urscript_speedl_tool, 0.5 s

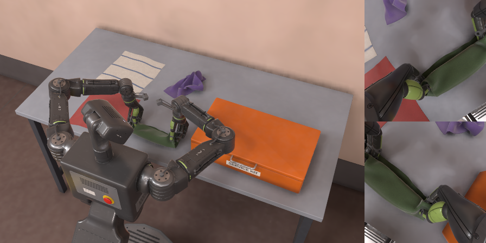R -81 1531 1285, -28 81 -51, 24 58 78, 0, tips 16 38 125, 21 53 126, 2 47 125, -12 47 121, -27 85 110. L -267 1532 1373, -18 81 -56, -43 -57 -69, 0, tips 23 -47 121, 16 -61 125, 4 -45 124, -12 -47 122, -28 -49 109. Base. Camera 1562, -2 74 67, 100 2 0

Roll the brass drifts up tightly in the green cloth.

speedl(in_tool([-0.001, 0.008, -0.005, 0.00, 0.00, 0.00]), a=5) # right
rq_move(255) # right
set_thumb([0.000, 0.000, 0.000]) # right
set_index([0.000, 0.000, 0.000]) # right
set_middle([0.000, 0.000, 0.000]) # right
set_ring([0.000, 0.002, 0.000]) # right
set_little([0.000, 0.000, 0.000]) # right
speedl(in_tool([0.000, -0.008, -0.003, 0.00, 0.00, 0.00]), a=5) # left
rq_move(255) # left
set_thumb([0.000, 0.000, 0.000]) # left
set_index([0.000, 0.000, 0.000]) # left
set_middle([0.000, 0.000, 0.000]) # left
set_ring([0.000, 0.000, 0.000]) # left
set_little([0.000, 0.000, 0.000]) # left
set_base([0.000, 0.000, 0.000])
